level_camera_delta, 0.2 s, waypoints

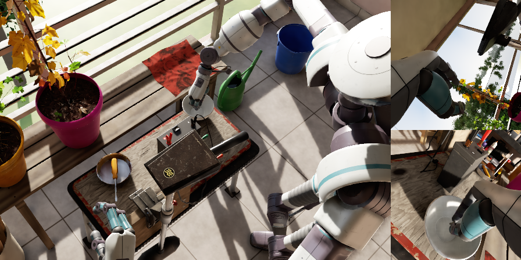R 106 1569 1169, 0 100 -1, -55 0 -84, 0, tips 21 44 153, 24 71 155, 9 56 78. L -160 927 341, -54 45 72, -30 69 -66, 44, tips 22 -26 153, 30 -90 155, 6 -90 154. Camera 1633, 5 84 55, 100 -6 0

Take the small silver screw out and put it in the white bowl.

R501518501500500500500t502507498i501492498m500500500 L500500500500500500500t500500500i500500500
